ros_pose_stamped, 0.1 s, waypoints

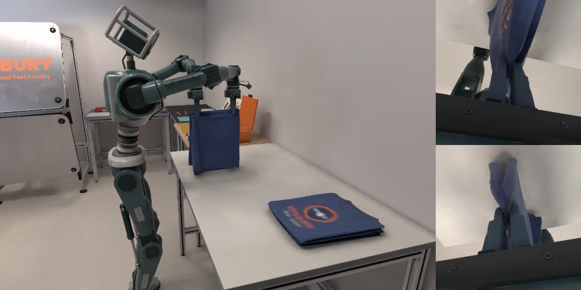R 535 -5 331, -1 0 -100, -1 -100 0, 7. L 338 -3 332, 0 0 -100, -1 -100 0, 7. Base. Camera 42 -1416 581, 27 92 -28, 96 -28 -1
right_pose: {position: {x: 0.5349, y: -0.0049, z: 0.3315}, orientation: {x: 1.000, y: -0.004, z: -0.003, w: 0.001}}
right_gripper: {position: 0.0074}
left_pose: {position: {x: 0.3379, y: -0.0031, z: 0.3324}, orientation: {x: -1.000, y: 0.005, z: -0.001, w: 0.000}}
left_gripper: {position: 0.0073}
base: {forward: 0.0000, left: 0.0000, turn_left: 0.000}

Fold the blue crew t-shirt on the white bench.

right_pose: {position: {x: 0.5353, y: -0.0044, z: 0.3469}, orientation: {x: 1.000, y: -0.005, z: -0.001, w: 0.000}}
right_gripper: {position: 0.0042}
left_pose: {position: {x: 0.3380, y: -0.0031, z: 0.3474}, orientation: {x: -1.000, y: 0.008, z: -0.005, w: 0.000}}
left_gripper: {position: 0.0058}
base: {forward: -0.0006, left: 0.0004, turn_left: 0.000}
